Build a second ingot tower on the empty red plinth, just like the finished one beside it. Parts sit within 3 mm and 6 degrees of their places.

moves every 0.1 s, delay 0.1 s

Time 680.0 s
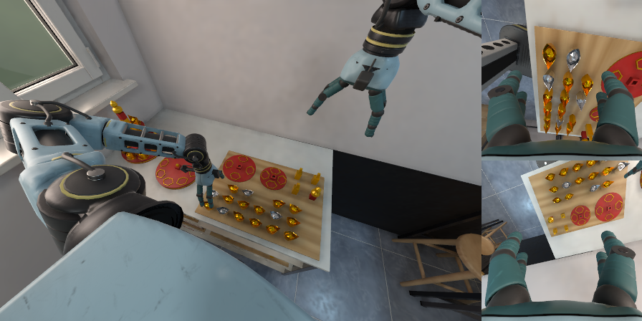C553 R560560327500600500419500559112t519434631i519566631m481566631r481434631e574517253 L472643324508600494525504597112t519566631i519434631m481434631r481566631e401554310 E536552

hold
L497499503
hold
hold
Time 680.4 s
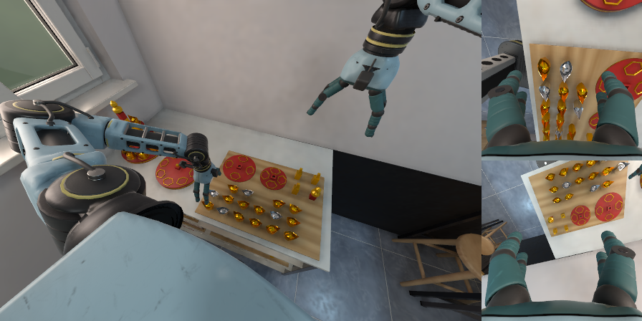C553 R560560327500600500419500559112t519434631i519566631m481566631r481434631e574517253 L469643327500600500529500596112t519566631i519434631m481434631r481566631e402555311 E536552

L500499499
hold
hold
hold
L500499497
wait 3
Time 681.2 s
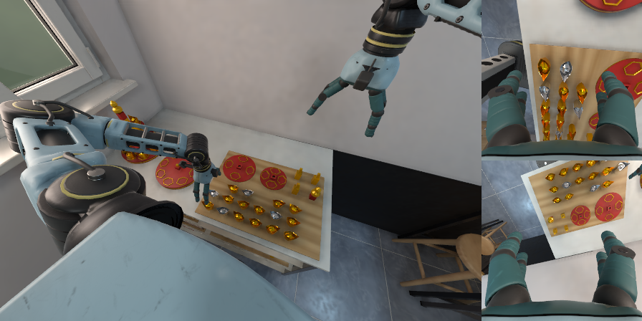C553 R560560327500600500419500559112t519434631i519566631m481566631r481434631e574517253 L469643327500600500529500596112t519566631i519434631m481434631r481566631e402554311 E536552

hold
R503501492 L499503493t500490500i500510500m500509500r500490500
R507503485 L498507488t500488500i500512500m500512500r500488500
R513505474 L497512482t500489500i500511500m500511500r500489500
R519507463 L496514480t500489500i500511500m500511500r500489500
